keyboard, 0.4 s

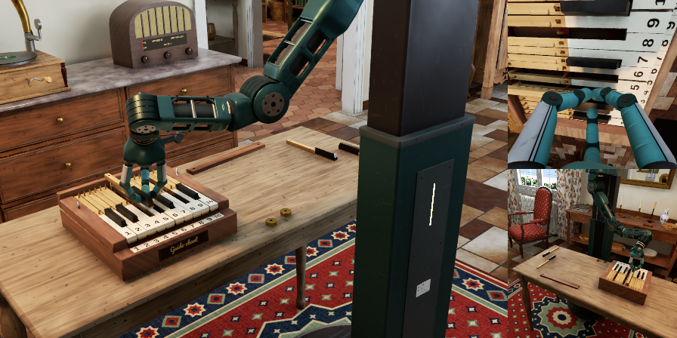R -264 557 1152, -10 99 10, 19 12 -97, 8, tips 0 -9 150, 6 3 151, -18 10 152. Base. Camera 680, -1 40 92, 100 3 0

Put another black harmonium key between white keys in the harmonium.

> f9 x8
